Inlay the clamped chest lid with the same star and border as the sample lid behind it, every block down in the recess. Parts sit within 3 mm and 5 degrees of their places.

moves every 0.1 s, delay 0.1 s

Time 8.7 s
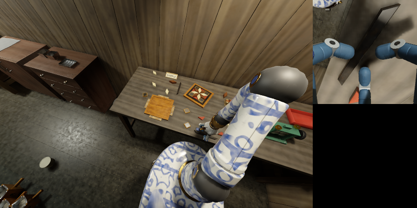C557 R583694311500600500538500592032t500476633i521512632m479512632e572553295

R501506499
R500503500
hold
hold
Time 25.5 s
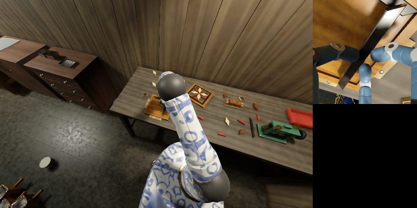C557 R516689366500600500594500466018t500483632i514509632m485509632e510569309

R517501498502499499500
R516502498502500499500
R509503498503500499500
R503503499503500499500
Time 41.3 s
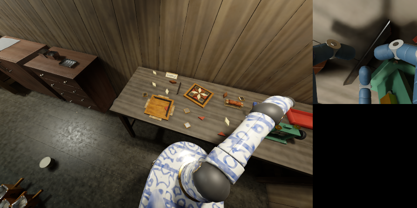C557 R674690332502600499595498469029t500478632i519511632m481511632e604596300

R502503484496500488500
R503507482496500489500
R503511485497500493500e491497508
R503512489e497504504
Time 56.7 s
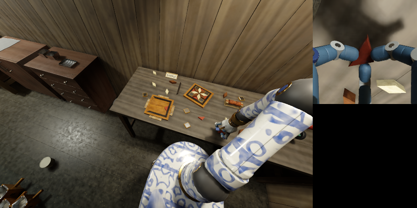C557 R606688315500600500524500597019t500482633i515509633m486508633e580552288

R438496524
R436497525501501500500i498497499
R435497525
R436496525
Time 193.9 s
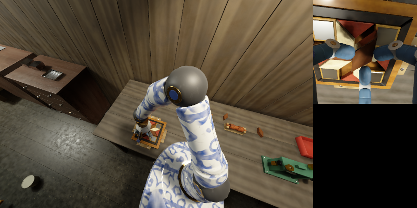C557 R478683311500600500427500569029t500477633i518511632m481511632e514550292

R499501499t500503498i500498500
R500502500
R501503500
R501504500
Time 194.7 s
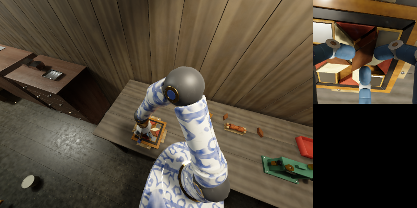C557 R478686310499600500426500567029t500477633i518511633m481511632e512552294

R500509500
R500505499
hold
hold
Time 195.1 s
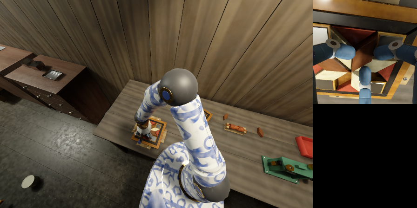C557 R478690310499600500426500567029t500477633i519511633m481511632e510554295

hold
Rt500501499i500499499m500499500
Rt500500499i499500500m501500500
Rt500499500i501501500m499501500
Rt500498500i502501500m498501500
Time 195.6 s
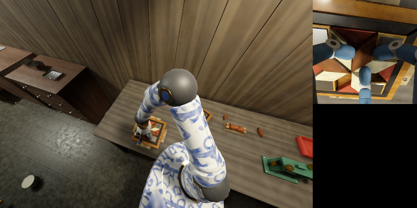C557 R478690310499600500426500567029t500477632i519511633m481512632e510554295

hold
Ri502501500
R500497500
R500492500i501500500
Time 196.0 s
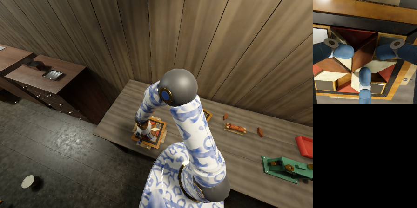C557 R478689310499600500426500567033t500475632i521513633m479513632e511553294

R506487502t500495500i505502500m495502500
R515482505m495503500
R531483510500501499500i504502500
R549489516500502499500m498501500
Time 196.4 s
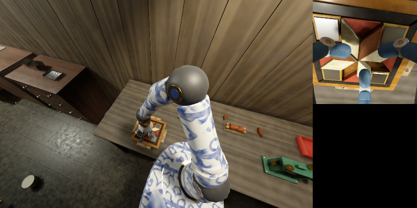C557 R484683312500600500427500568043t500470632i525514633m475515632e518548293

R561494519500503500500
R567496520500503500500
R567496520499503499500
R567496519499504499500
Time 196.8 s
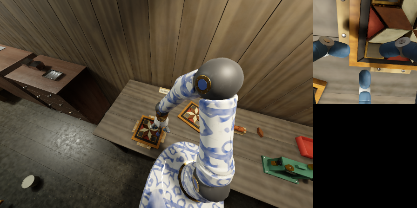C557 R511681321499600500429500571044t500470632i526515633m474515633e536545294

R568496518500504499500
R569496516500504499500
R569496514500505499500
R570496513500505499500
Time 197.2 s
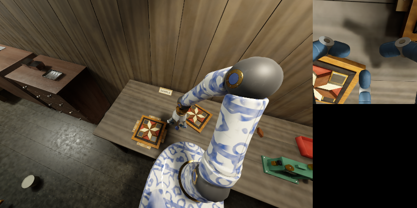C557 R540679328499600499434500575044t500470632i526515633m474515633e554545292

R569496511500505499500
R569496508500505499500
R569496506500506499500
R570496504501506499500
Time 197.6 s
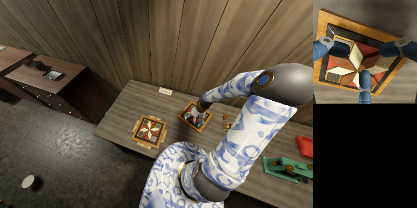C557 R569678332499600499440500580044t500470632i526515633m474515633e570547288

R570496502500505499500
R570496499500505499500
R569496497500505499500
R569496495500505499500e532513486
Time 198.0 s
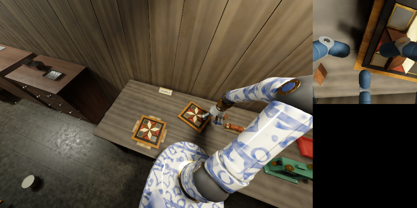C557 R598676332499600500446500584044t500470632i526515633m474515633e583550282

R569496493500505499500
R569498491500505499500
R568499489500505499500
R568500487500505499500
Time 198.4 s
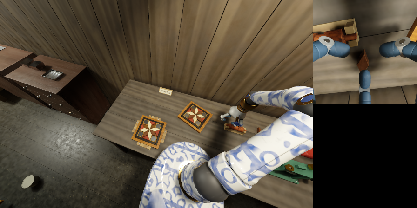C557 R628675329499600499452500588044t500470632i526515633m474515633e597558277

R568500485500504499500
R567500484500504499500
R567500484500504499500
R566502483500504499500
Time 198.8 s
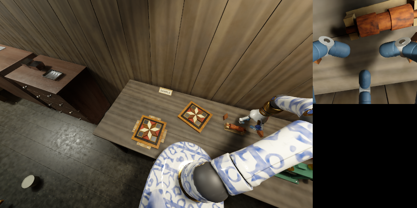C557 R656675322499600499457500590044t500470632i526515633m474515633e608569273

R562509483500503499500
R555518485500502499500
R543524489500502499500
R529524493
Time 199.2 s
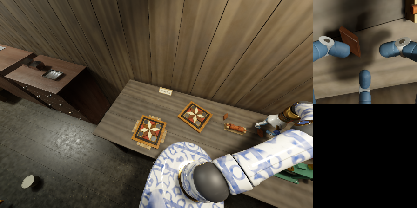C557 R680681316498600499461500592044t500470632i526515633m474515633e618589273

R516517497
R506508500
hold
hold
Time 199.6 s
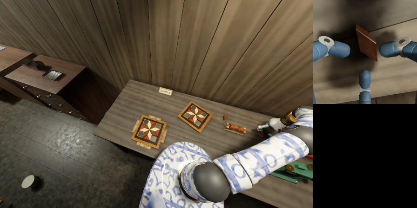C557 R684686315499600499461500592044t500470632i526515633m474515633e620596274

hold
hold
R499505500
R499511500
R500515501
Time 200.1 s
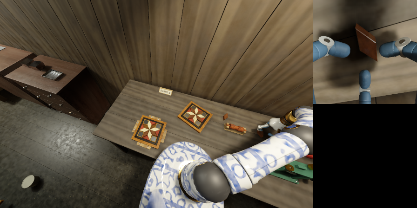C557 R684687315500600500461500592044t500470632i526515633m474515633e620597274

R500514501
R500511500
R500506500
hold
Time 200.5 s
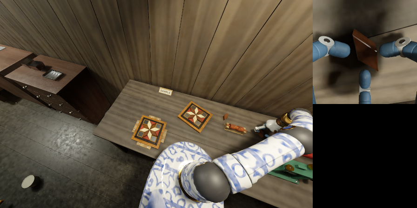C557 R684693315500600500461500592044t500470632i526515633m474515633e620600275

hold
R499500500i497499500m502499500
Rt500506500i492496500m507496500
R500500500t500510500i490494500m510494500
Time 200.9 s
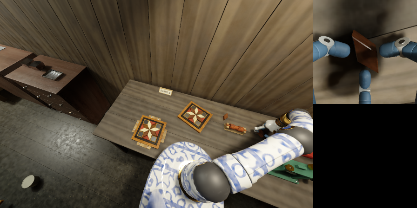C557 R684693315500600500461500592040t500471632i523514633m476514633e620600275

Rt500511501i495497500m506497500
Rt500500501m505498500
Rt500498498i497498497m503499498
Rt500498498i495497497
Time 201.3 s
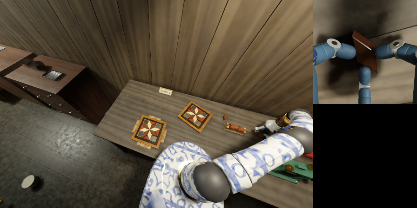C557 R684693315500600500461500592030t500476633i520511633m481510633e620600275

R500497500i496498498
R500494500i497498499
R500489500m501500499
R500486500
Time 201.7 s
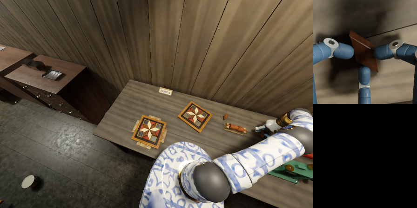C557 R684691315500600500461500592030t500475632i519511633m481510632e620598275

R500489500
hold
Ri498498499
hold
R499498500
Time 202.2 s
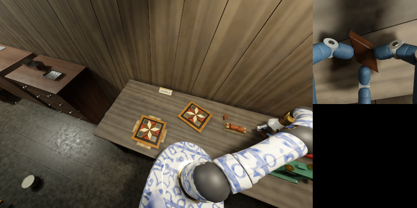C557 R684688315500600500461500592030t500475632i519511633m481510632e620597275

R492488501501499500500
R482475502
R469461504500498500500
R458456507500496500500
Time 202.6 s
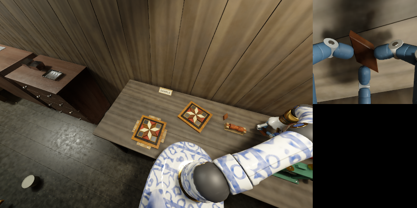C557 R677679316500600500460500591030t500475632i519511633m481510632e616583272

R446468509500495500500e475447491
R437484510500494501500
R433494511499493501500
R430498511499492501500
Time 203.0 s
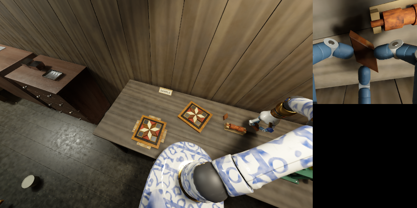C557 R652670320501600500452500588030t500475632i519511633m481510632e604562270

R429500510500491501500
R430500509500491502500
R430500509500490502500
R429500509500490501500t500502499i498497498m500499500
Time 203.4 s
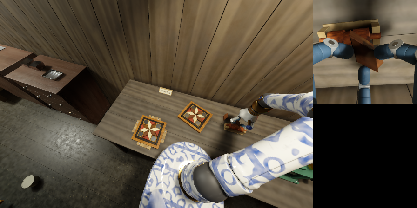C557 R622670324501600500441500581030t500475632i519511633m481510632e592551272

R429502508500490501500
R429504507500489501500
R430505506499489501500
R430504505499489501500
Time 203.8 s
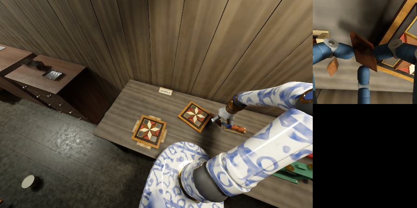C557 R593671326501600500429501571030t500475632i519510632m480509632e579545276

R430504504500489501500
R430504503500489501500
R430504502500489501500
R430504502500489501500
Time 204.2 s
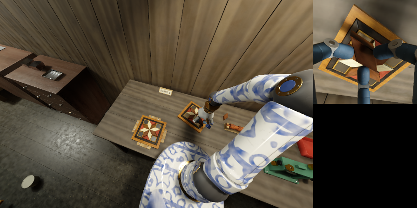C557 R563673327501600500419501559030t500475632i519510632m480509632e567542282

R430505500500490501500
R429505500500490501500
R430504499500490501500
R430504498500490501500
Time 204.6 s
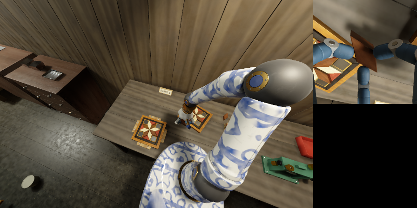C557 R534675327501600500411501546030t500475632i519510632m480509632e553543289

R430504497500491501500
R430504497500492501500
R430505496500493501500
R431505496500493501500e467513516
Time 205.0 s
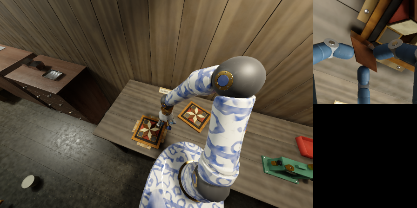C557 R504677325501600500406501535030t500475632i519510632m480509632e538546295

R436506496500494501500
R443508496500495501500
R459513497
R476516498501498501500
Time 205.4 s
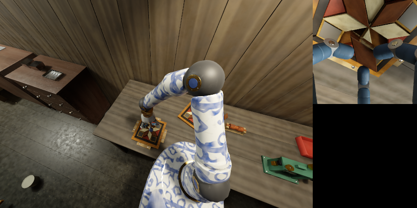C557 R481681323501600499404501528030t500475632i519510632m480509632e525553301

R490511499
hold
Rt500501499i498499499m502501499
hold
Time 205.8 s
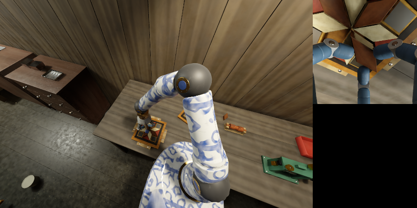C557 R478684323500600500404500527030t500475632i519510632m480509632e522555302

hold
hold
R499499501500497500500
R498499502500495500500i497499499
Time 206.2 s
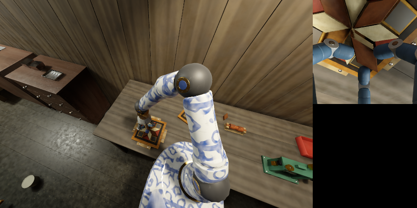C557 R478683323500600500403500525030t500475632i520510633m481510632e522555302

R499500502500496500500
R500502501
R500503500m502500499
R500504499
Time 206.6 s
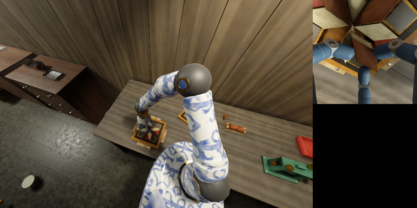C557 R477684324500600500402500522030t500476632i520510633m481510632e522556303

R501505499
R501506500
R500510500
R500513500m502499499
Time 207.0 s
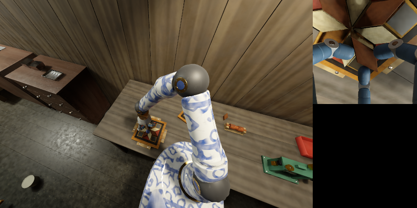C557 R477687324500600500402500522030t500476632i520510633m481510632e520558304

R500510500i497499498
R500504500
hold
hold
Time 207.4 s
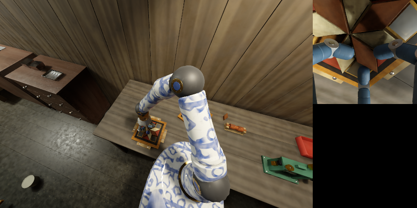C557 R477690324500600500402500522029t500475632i519510632m480509632e519559305

Ri498500499m501500499
Ri500500501m501500500
Rt500499500i501500500m499501500
Rt500498500i502501500m498501500
Rt500497500i503501500
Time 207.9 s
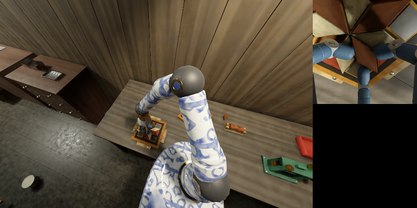C557 R477690323500600500402500522030t500475631i520510633m480509632e519559305

Rt500499500i503502500m497502500
R500500500i502502500m498502500
Rt500500501m499502500
R500497500t500500501
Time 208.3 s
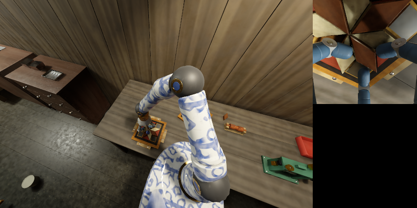C557 R477690323500600500402500522036t500473632i523512632m477512632e519559305

R500493500m500501501
R506487501t500496500i503502500m497503500
R516482502
R534483505500502500500t500497500i503502500m497502500
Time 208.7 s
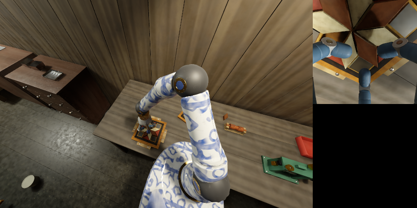C557 R480685324500600500402500522042t500470632i525514633m475514632e523556303

R553489508499503500500
R566495509499504500500
R571497510500506500500
R571497510500507500500
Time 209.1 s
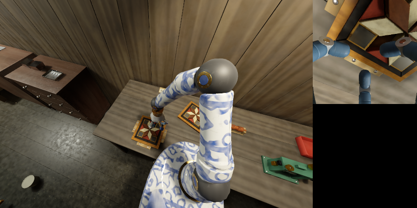C557 R505682328499600500404499528044t500470632i526515633m474515632e539550300

R571497510500507499500
R572497510500507499500
R571497509499507499500
R571497509499507499500
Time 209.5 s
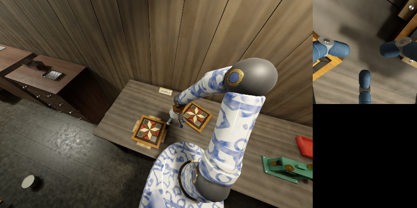C557 R535681332499600500407499538044t500470632i526515633m474515632e557548296

R571497510500508499500
R571497510500508499500
R571496509500508499500
R571496509500508499500e537509487
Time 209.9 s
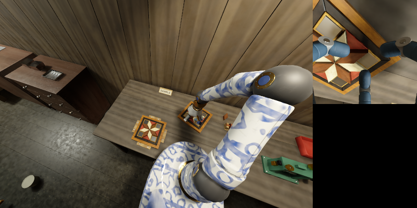C557 R565679336499600500412500548044t500470632i526515633m474515632e573550290

R571497510500508499500
R571497510500508499500
R570497510501507499500
R569497509501506499500
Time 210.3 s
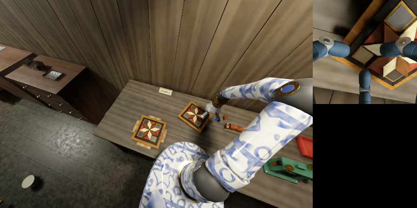C557 R595678341499600500418500557044t500470632i526515633m474515632e588556286

R570498509500506499500
R568502509500505499500
R561508509500504499500
R547515507500503499500
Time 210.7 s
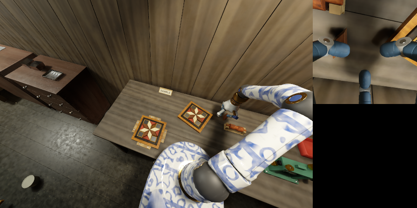C557 R624679345499600500423500563044t500470632i526515633m474515632e600567285

R527521505
R511519503501501499500
R502510502
R500502500
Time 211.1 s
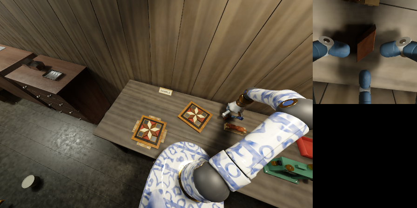C557 R631686346499600500424499565044t500470632i526515633m474515632e604574287

hold
hold
R499506501500498500500
R498511502500496500500
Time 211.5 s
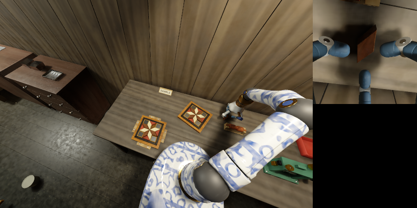C557 R631687346500600500423500564044t500470632i526515633m474515632e604575287

R498514503500495500500
R499514502500495500500
R499511501
R499507500
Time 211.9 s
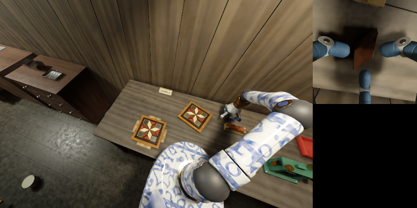C557 R631693347499600500419499559044t500470632i526515633m474515632e605578289

hold
hold
Rt500501500i497499500m502499500
Rt500506500i493496500m507496500
Rt500510500i490494500m510494500
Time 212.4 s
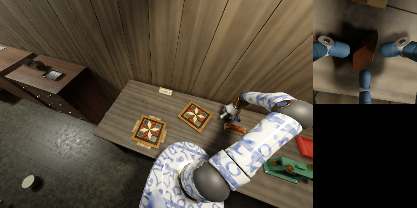C557 R631693347500600500419500559040t500471632i524514633m476514633e605579289

Rt500511500i496497500m506497500
Rt500503500i495497500m504498500
Rt500498499i497498498m502498498
Rt500498498i496497497m503497497
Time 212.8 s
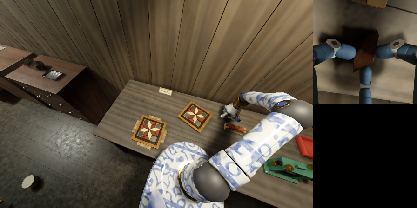C557 R631693347500600500419500559029t500476633i519512634m481512633e605578289

R500498500
R500494500t500503499i497498499m502498499
R500488500i499498500
R500486500
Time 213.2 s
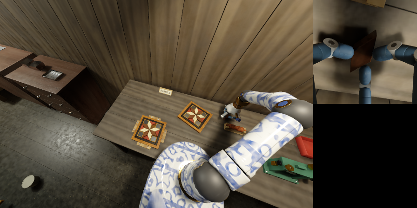C557 R630691347500600500419500559027t500475632i517511632m483510632e605577288

R500491500m501498500
R500496500
hold
hold
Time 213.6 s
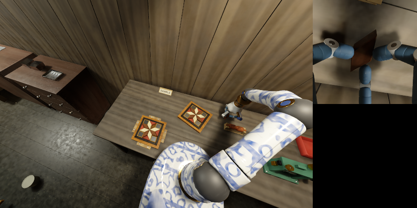C557 R630688347500600500419500559027t500475633i517511632m483510632e604576288

R496487499
R489474498
R471472495
R452479493500501500500
